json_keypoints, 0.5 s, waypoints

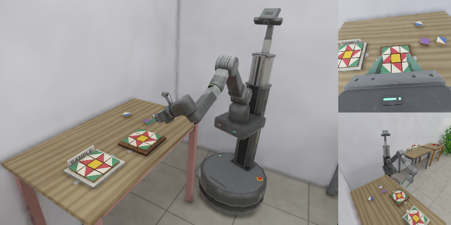R 787 -51 161, 26 -78 -57, -95 -31 0, 67. Base. Camera 1351 738 666, -59 -69 -43, -76 65 1
{"arm": {"points": [756.4, 41.9, 229.8, 828.7, -37.8, 161.2, 746.3, -65.1, 160.9]}, "base": [0.0, 0.0, 0.000]}

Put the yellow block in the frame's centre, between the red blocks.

{"done": true}
